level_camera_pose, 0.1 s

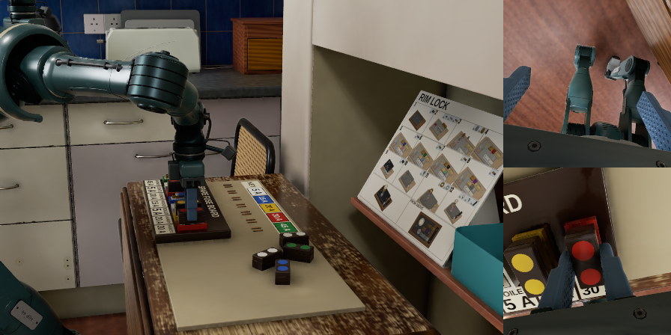R -126 480 1335, 0 100 0, 21 0 -98, 26. L -564 218 1680, 0 100 0, 80 0 -60, 110. Base. Camera 1294, 0 27 96, 100 -1 0
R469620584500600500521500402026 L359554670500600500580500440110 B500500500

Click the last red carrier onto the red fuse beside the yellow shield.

R469622584500600500521500402000 L359555670
